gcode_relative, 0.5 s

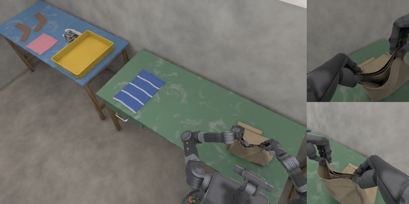R 432 -72 1085, 9 49 -87, 97 16 19, 0, tips 17 37 125, 22 51 126, 5 47 126, -12 47 122, -27 48 110. L 437 67 1073, 16 -29 -95, -98 9 -19, 0, tips 15 -37 124, 21 -50 126, 4 -46 125, -13 -46 122, -28 -49 109. Base. Camera -345 214 2458, 46 31 -83, 48 -87 -6

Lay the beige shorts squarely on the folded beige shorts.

T1 G91 G1 X45.9 Y0.7 Z-10.7 A-0.1 B2.5 C0.2 S0.0
T2 G91 G1 X43.5 Y0.7 Z-11.4 A0.6 B2.6 C0.0 S0.0
